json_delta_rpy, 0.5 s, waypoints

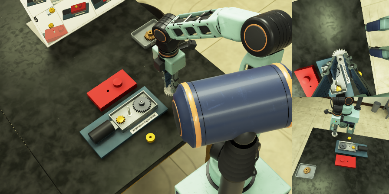R 388 -53 137, 0 -1 -100, -100 -4 0, 21. Base. Camera -291 432 1295, 49 -27 -83, -59 -80 -9

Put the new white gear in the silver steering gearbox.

{"arm": {"position": {"x": 56.5, "y": 151.5, "z": -12.1}, "rotation": {"roll": 0.5, "pitch": -0.2, "yaw": 0.0}, "grip": 0.00}, "base": {"forward": -0.1, "left": 0.2, "turn_left": 0.0}}
